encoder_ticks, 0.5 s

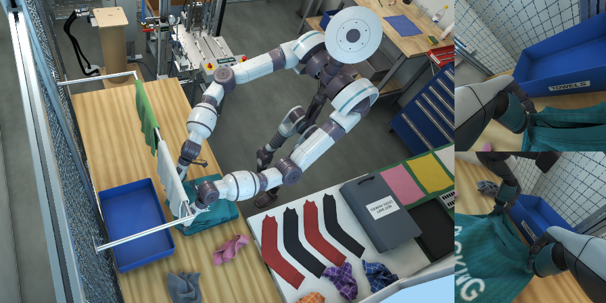R joints 77 15 -86 57 58 -46 29, 878 23 91, -3 -1 -100, 93 37 -3, 2, tips 25 63 150, 29 87 154, 6 85 153. L joints 56 9 -23 52 3 -68 36, 930 222 90, -3 -1 -100, -93 -37 3, 0, tips 15 -46 153, 31 -62 154, 4 -63 156. Torso joints 568. Base. Camera 1316 677 1669, -42 -38 -82, -84 51 19
2919,2224,1067,2699,2706,1527,2379,2,25,63,150,29,87,154,6,85,153,2685,2155,1791,2642,2082,1278,2455,0,15,-46,153,31,-62,154,4,-63,156,568,0,0,2048

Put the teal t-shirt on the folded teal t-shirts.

2918,2217,1068,2685,2709,1526,2374,0,25,84,139,30,69,149,6,80,151,2690,2152,1792,2627,2083,1288,2454,0,25,-80,139,28,-43,145,7,-50,148,568,0,0,2048
